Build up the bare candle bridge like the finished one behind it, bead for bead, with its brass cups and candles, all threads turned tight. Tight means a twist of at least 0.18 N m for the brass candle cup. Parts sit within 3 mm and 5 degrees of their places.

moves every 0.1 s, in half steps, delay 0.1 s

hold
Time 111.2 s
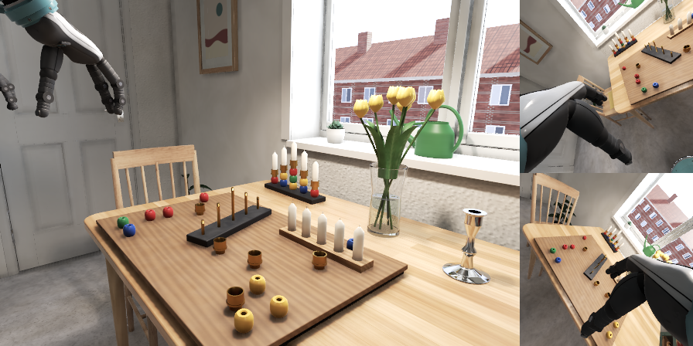C513 R428505389500600500553500585096t515488623i524605624m506606625e388439303 L349505437500600500447500415096t515512623i524395624m506394625e262463421

hold
Li501500500
Li502500500m501500500
Lm502500500
hold
Li501500500
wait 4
Ri501500500
Ri502500500m501500500
Rm502500500
Rm502500500
hold
Ri501500500
hold
hold
B502498498
B508492493
B517485486
B525477479
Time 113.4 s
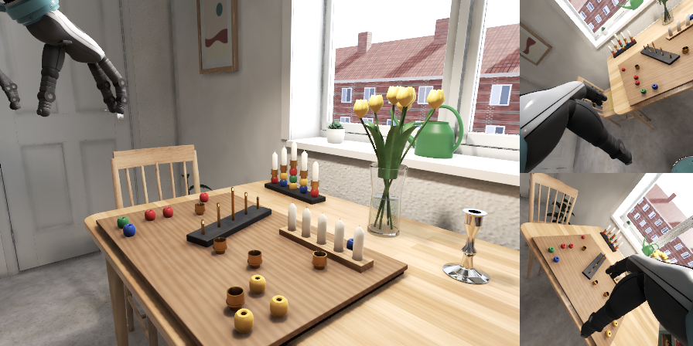C513 R431505388501600500555500584096t515488623i524605624m506606625e390439303 L352505437500600500445500416096t515512623i524395624m506394625e264463422

B532470474
B537464469
B541460464
B544457461
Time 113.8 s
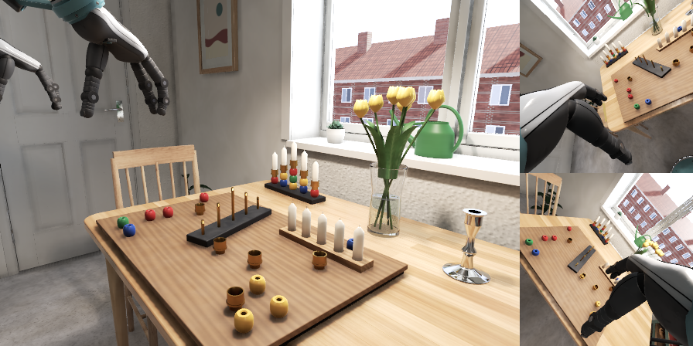C513 R448505383500600500560500580096t515488623i524605624m506606625e401439301 L373505438500600500439500420096t515512623i524395624m506394625e285463429

B546456461
B547455461
B546456461
B543459463
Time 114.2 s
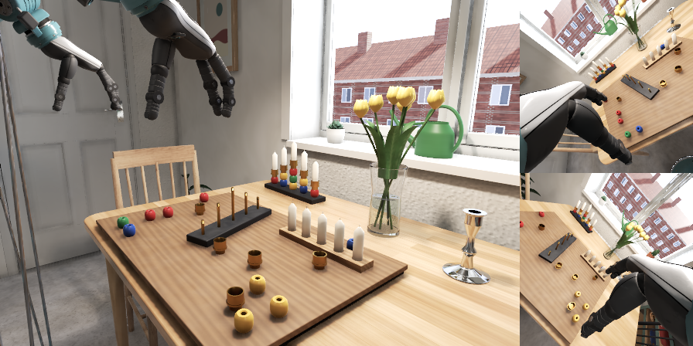C513 R479505371500600500571500571096t515488623i524605624m506606625e419439297 L412505436500600500429500429096t515512623i524395624m506394625e319463438

B538463467
B533468471
B527474476
B520482483
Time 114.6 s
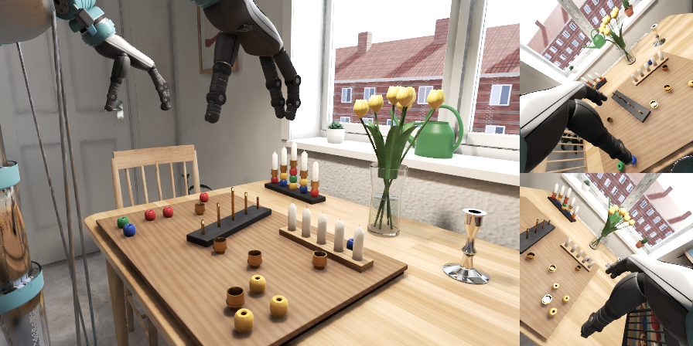C513 R497505360500600500577500564096t515488623i524605624m506606625e433439291 L437505430500600500423500436096t515512623i524395624m506394625e349463441

B512489490
hold
hold
hold
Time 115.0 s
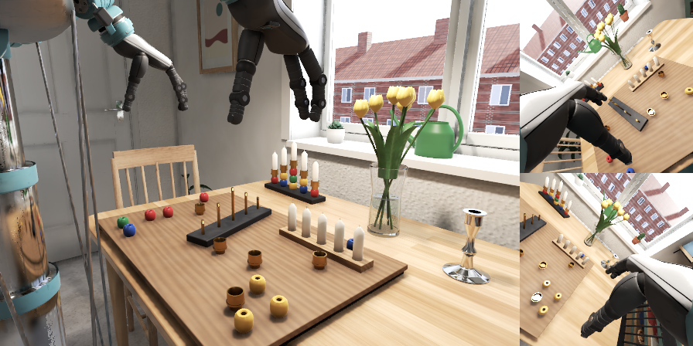C513 R504505355500600500579500561096t515488623i524605624m506606625e438439288 L446505428500600500421500439096t515512623i524395624m506394625e359463442

hold
hold
hold
hold
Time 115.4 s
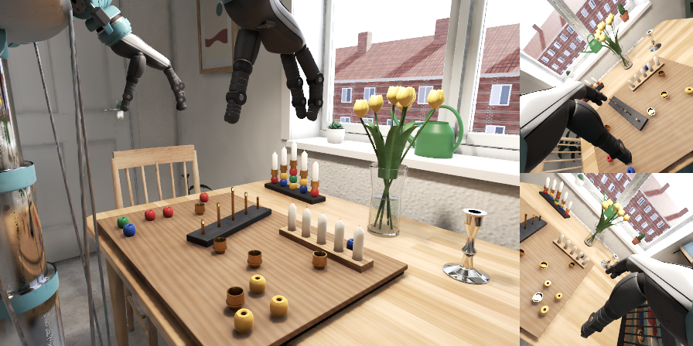C513 R504505356500600500579500561096t515488623i524605624m506606625e437439289 L446505428500600500421500439096t515512623i524395624m506394625e358463442

hold
R501480509500492500500t500503501i500494501m500497500 L492492517500510500500t500497501i500506501m500503500
R505460520500484500500t500508501i500488501m500491500 L484486536500520500500t500492501i500512501m500509500
R510442539500474500500t500511501i500486501m500488500 L478480551500528500500t500489501i500514501m500512500
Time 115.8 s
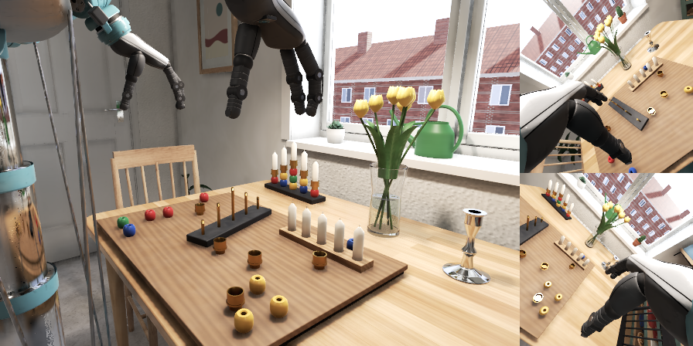C513 R504504356500600500578500563096t515488623i524604625m506606625e439439288 L445505429500600500419500441096t515512623i524396625m506394625e358463444

R510432555500468500500t500512500i500488500m500488500 L473478559500532500500t500488500i500512500m500512500
R512432561500466500500t500511500i500489500m500488500 L472476564500536500500t500489500i500511500m500512500
R512438558500470500500t500512500i500490500m500488500 L472474564500536500500t500488500i500510500m500512500
R511452545501478502500t500507500i500496500m500489500 L471474563500536500500t500493500i500504500m500511500e463458596
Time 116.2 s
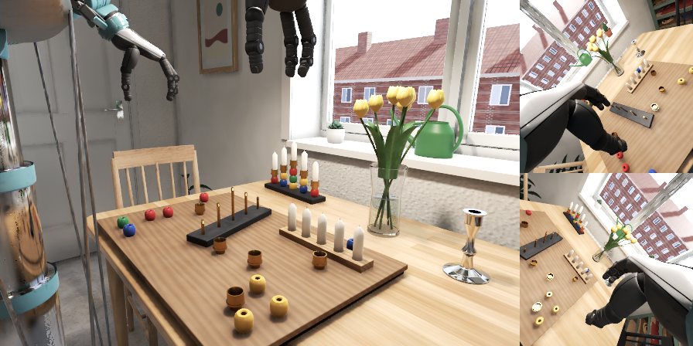C513 R506489368501600500560500580069t515504624i524586626m506589625e453432287 L439499443500600500407500464069t515496624i524414626m506411625e350460459

R507468531501486502500t500505500i500496500m500495500 L471474563498536501500t500495500i500504500m500505500
R502486515t500504500m500496500 L471474563498536501500t500496500m500503500
Rt500503500i500498500 L471476563500536500500t500497500i500501500
R500500500t501514499i499493499m500492499 L471476563500536500500t500486499i500507499m500508499
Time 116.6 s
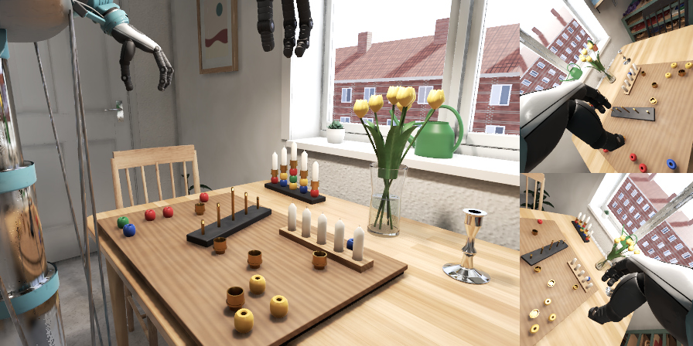C513 R508483373500600500553500585055t515511624i524581626m506581625e461429289 L433494456500600500401500490055t515489624i524419626m506419625e342450479

Rt500501500i500499500m500499500 L471474563498536501500t500499500i500501500m500501500
Rt500499500i500501500m500501500 L471474563498534501500t500501500i500499500
Rt499495500 L471476563500534500500t500505500
L469476561500536500500
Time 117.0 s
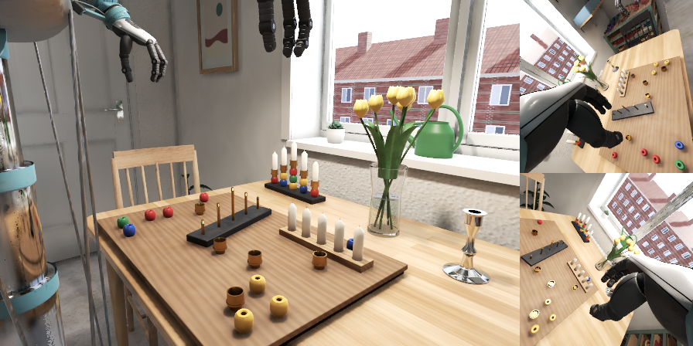C513 R508483373500600500553500585050t515514624i524579625m506579625e461429289 L427488469500600500401500515050t515486624i524421625m506421625e335435494

L472476557498534501500
L480480548498524501500
L485486533500514500500
L493494516500508500500
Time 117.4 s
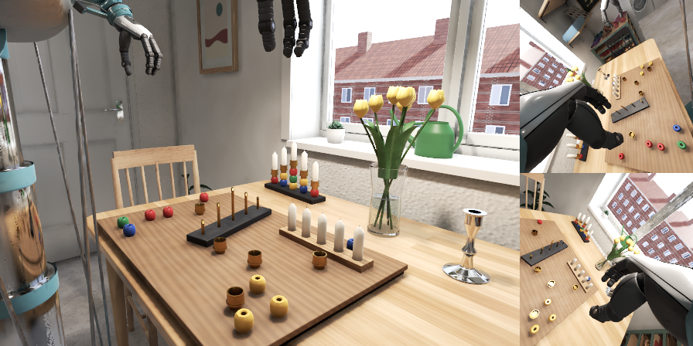C513 R508483373500600500553500585052t515513624i524580625m506580625e461429289 L422484481500600500407500536052t515487624i524420625m506420625e331421502

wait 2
L499500498
hold
L500502500
R500506500e502506499 L500508500e500508500
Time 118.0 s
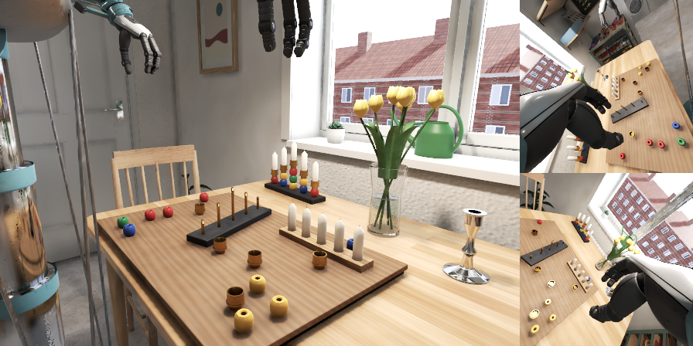C513 R508483373500600500553500585052t515513624i524580625m506580625e461429289 L421483482500600500407500538052t515487624i524420625m506420625e330419502

R500514500e502512499 L499514498e500516500
R500522500e503518498 L499520498e500524500
R500528500e503522498 L500528500e500530500
R500536500e503530498 L500536500e500538500
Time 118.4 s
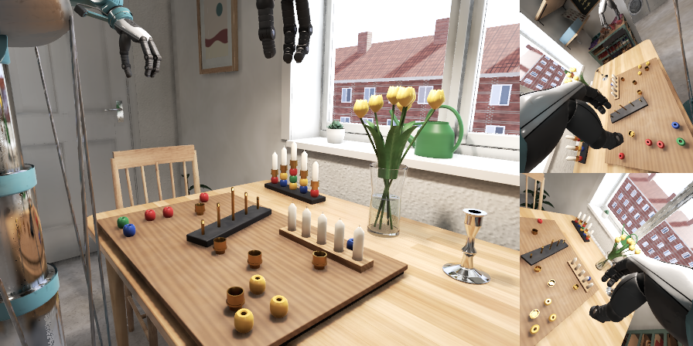C513 R508486373500600500553500585052t515513624i524580625m506580625e461432289 L421486482500600500407500538052t515487624i524420625m506420625e330422502

R500542500e502538499 L500542500e500544500
R500548500e502542499 L500546500e501548497
R500552500e501544502 L501552502e501550497
R500552500e501544502 L501554502e502548499
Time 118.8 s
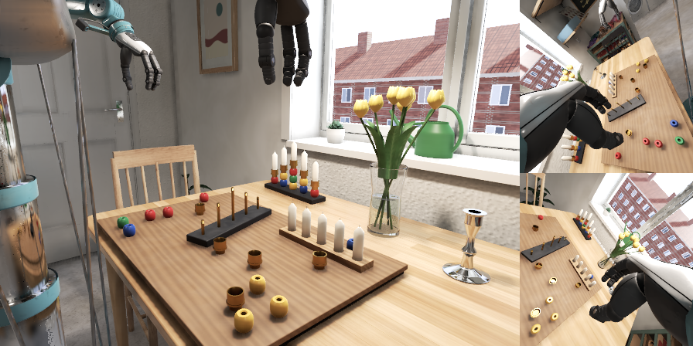C513 R508495373500600500553500585052t515513624i524580625m506580625e462439289 L421495482500600500407500538052t515487624i524420625m506420625e330431502

R500546500e502542499 L500548500e500546500
R500544500e502540499 L500544500e500546500
R500544500e502540499 L500542500e500544500
R500544500e503540501 L500544500e500544500
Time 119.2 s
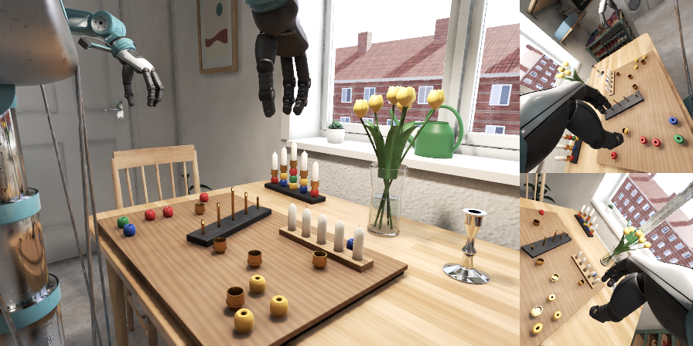C513 R508504373500600500553500585052t515513624i524580625m506580625e462448289 L421504482500600500407500538052t515487624i524420625m506420625e330441502

R500540500e502540499 L500540500e500542500
R500542500e502540499 L500542500e500542500
R500542500e502538499 L498542501e501542502
R500544500e503540501 L500544500e500544500
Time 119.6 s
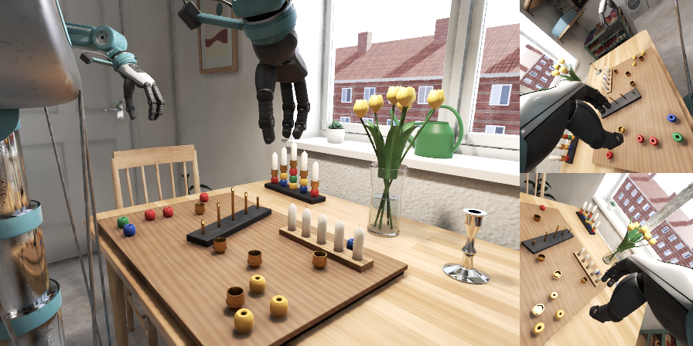C513 R508514373500600500553500585052t515513624i524580625m506580625e463457289 L421514482500600500407500538052t515487624i524420625m506420625e330450502

R500542500e503538501 L500542500e501542502
R500540500e502538499 L500540500e501542502
R500540500e504538500 L500540500e501540502
R500544500e503540501 L500544500e501544502
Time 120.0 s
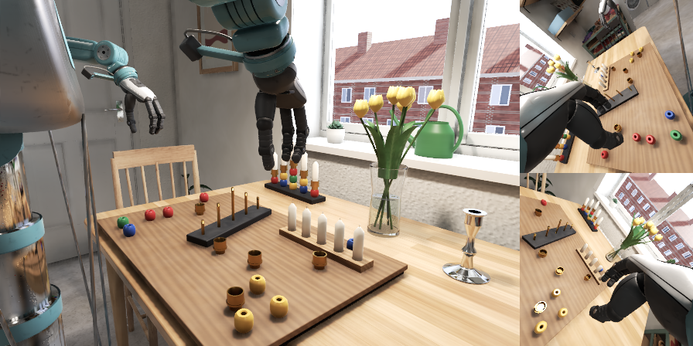C513 R508522373500600500553500585052t515513624i524580625m506580625e463465289 L421522482500600500407500538052t515487624i524420625m506420625e330459502

R500544500e503540501 L500544500e501544502
R500544500e503542501 L500544500e501544502
R500542500e503540501 L500544500e501544502
R500542500e503538501 L500542500e501542502
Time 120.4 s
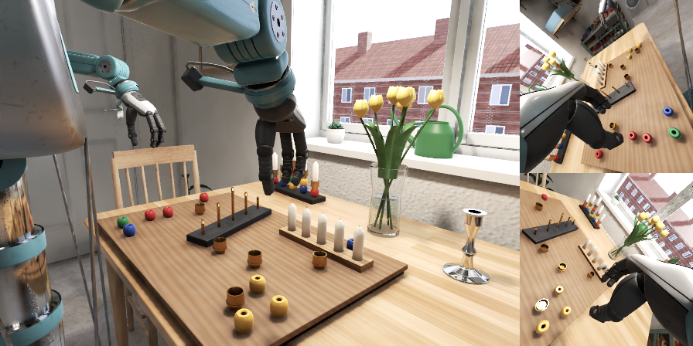C513 R508533373500600500553500585052t515513624i524580625m506580625e464474288 L421533482500600500407500538052t515487624i524420625m506420625e330469503

R500540500e503536501 L500540500e502540503
R500542500e503538501 L500542500e502540503
R500542500e503538501 L500542500e502542503
R500542500e503540501 L500542500e502542503
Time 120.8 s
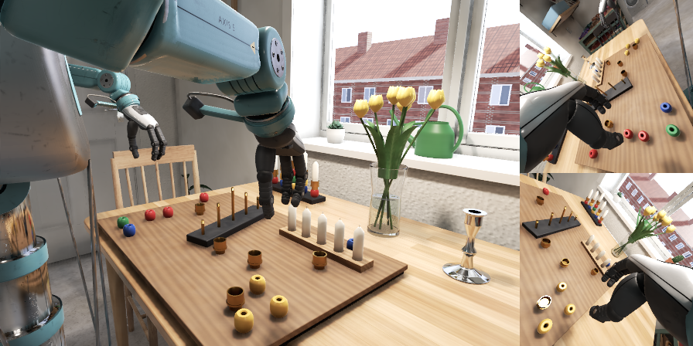C513 R508542373500600500553500585052t515513624i524580625m506580625e464482288 L421542482500600500407500538052t515487624i524420625m506420625e330477503

R500544500e503540501 L500544500e502542503
R500544500e503540501 L500544500e502542503
R500544500e503540501 L500544500498500501500e502544503
R500546500e503540501 L500546500e502544503
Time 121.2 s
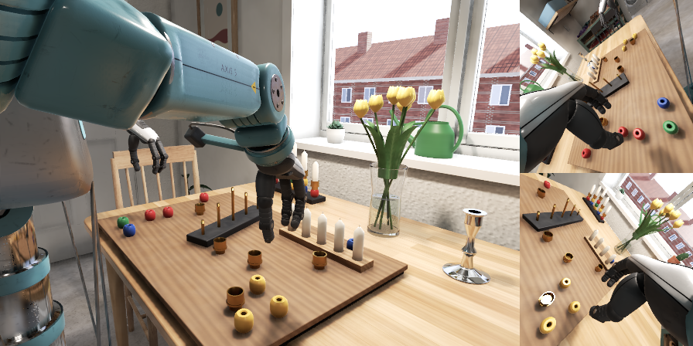C513 R508551373500600500553500585052t515513624i524580625m506580625e465490288 L421551482500600500407500538052t515487624i524420625m506420625e331486504

R500542500e503538501 L500542500e500542504
R500542500e503538501 L500542500e500540504
R500544500e503540501 L500544500e500540504
R500544500e503540501 L500542500e500540504
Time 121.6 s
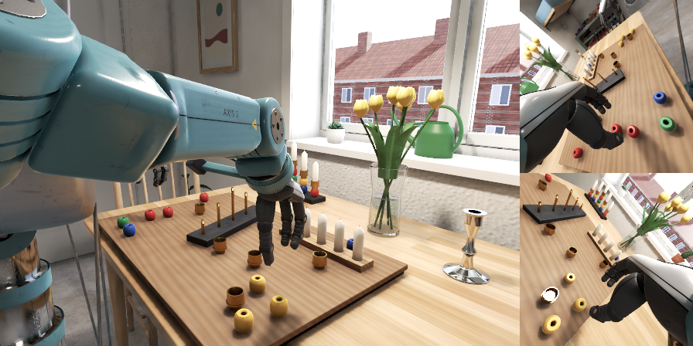C513 R508559373500600500553500585052t515513624i524580625m506580625e465498288 L421559482500600499407500538052t515487624i524420625m506420625e331495505

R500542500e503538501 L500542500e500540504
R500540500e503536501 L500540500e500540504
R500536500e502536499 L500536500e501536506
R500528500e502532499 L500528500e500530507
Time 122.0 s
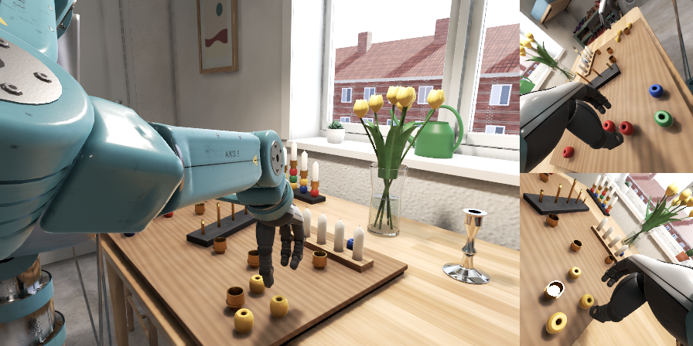C513 R508569373500600500553500585052t515513624i524580625m506580625e465506288 L421569482500600499407500538052t515487624i524420625m506420625e331504506

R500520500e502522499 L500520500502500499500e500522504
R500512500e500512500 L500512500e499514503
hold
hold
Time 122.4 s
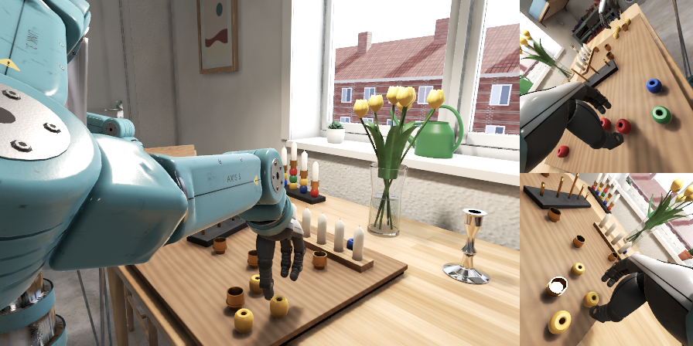C513 R508573373500600500553500585052t515513624i524580625m506580625e466511288 L421573482500600500407500538052t515487624i524420625m506420625e331508507

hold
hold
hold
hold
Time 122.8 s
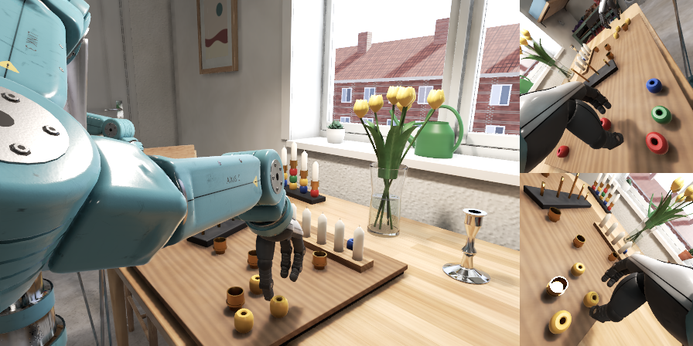C513 R508573373500600500553500585052t515513624i524580625m506580625e466511288 L421573482500600500407500538052t515487624i524420625m506420625e331509507

L481502495500506500500
L460504492500514500500
L442504489500518500500
L436504488500520500500
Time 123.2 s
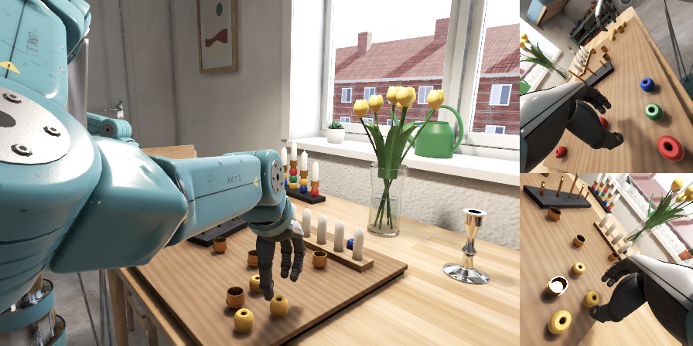C513 R508574373500600500553500585052t515513624i524580625m506580625e466511288 L417574481500600500409500542052t515487624i524420625m506420625e329505507

L446502489498518501500
L463502493499512503500
L481502495
hold
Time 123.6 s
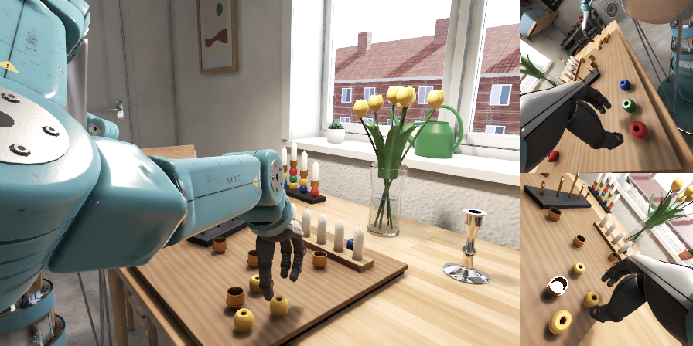C513 R508574373500600500553500585052t515513624i524580625m506580625e466511288 L406574479500600500415500552052t515487624i524420625m506420625e324495508

hold
hold
L507500493499500498500
L515498486
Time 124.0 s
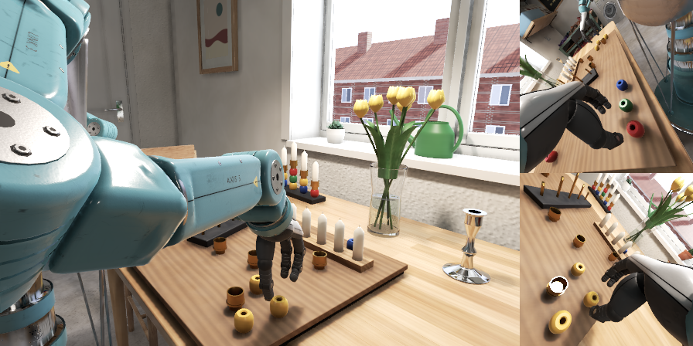C513 R508574373500600500553500585052t515513624i524580625m506580625e466511288 L405574479499600500415499553052t515487624i524420625m506420625e324494508

L513498490
hold
hold
hold
L487502498500508500500
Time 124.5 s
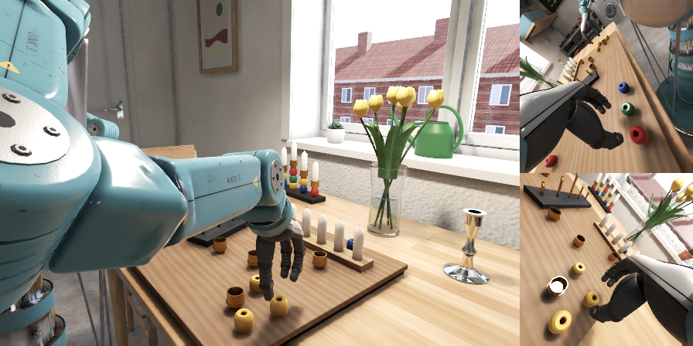C513 R508574373500600500553500585052t515513624i524580625m506580625e466511288 L407574477500600500415500553052t515487624i524420625m506420625e324497507

L473502498500516500500
L462500500502520499500
L461500501502520499500
L467500499500516500500
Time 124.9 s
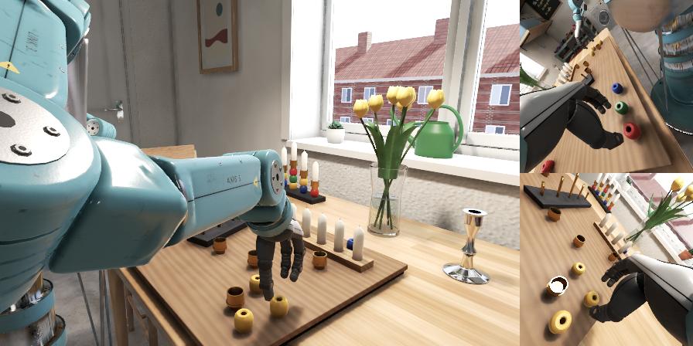C513 R508574373500600500553500585052t515513624i524580625m506580625e466511288 L402574477500600500420500561052t515487624i524420625m506420625e323493508

L475500501500510500500
L487500501
hold
hold
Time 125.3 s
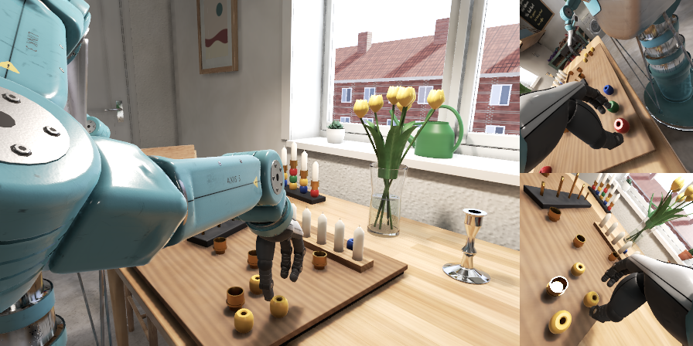C513 R508574373500600500553500585052t515513624i524580625m506580625e466511288 L397574477501600500426500567052t515487624i524420625m506420625e322488508

hold
L500514500499502503500t500494500i500506500m500506500
L498530501t500488500i500511500m500511500
L498538501t500487500i500512500m500512500
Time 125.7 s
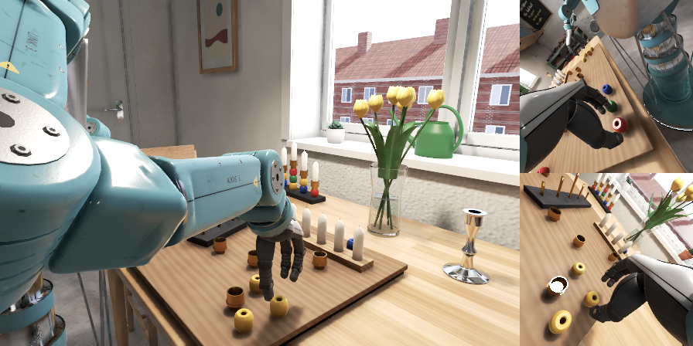C513 R508574373500600500553500585052t515513624i524580625m506580625e466511288 L397576477500600500426500567047t515485624i524422626m506423625e322489508

L498538501t500496500i500501500m501500500
L500530500t500491499i500505499m500504499
L502520499t500501500i500503500m500503500
Lt500497500i500505500
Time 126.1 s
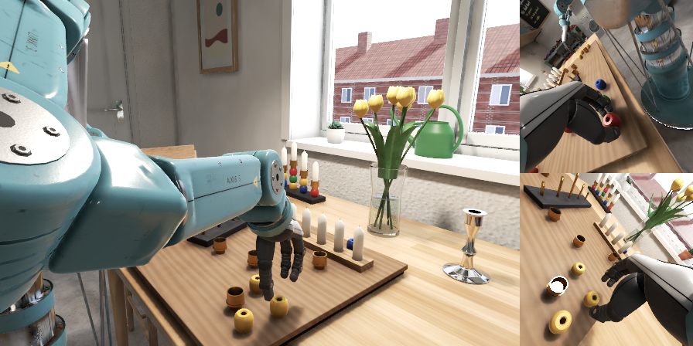C513 R508574373500600500553500585052t515513624i524580625m506580625e466511288 L397583477500600500426500567029t515474624i524430625m506430625e323495507

Lt500493498i500504499m500504499
Lt502477493i499511497m500510496
L500496500t503468488i498515495m499515494
L502480499t503473491i498514496m499513495
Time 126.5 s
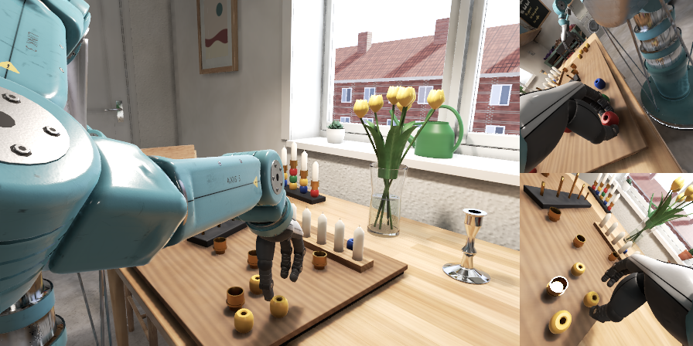C513 R508574373500600500553500585052t515513624i524580625m506580625e466511288 L397584477500600500426500567021t515470623i524434625m506434625e323496507

L509460495t502476492i498513496
L529446487t502481493i498510497m501510496
L553440475t501486496i498508498m501507498
L574450464t501491498i499505499m501504499
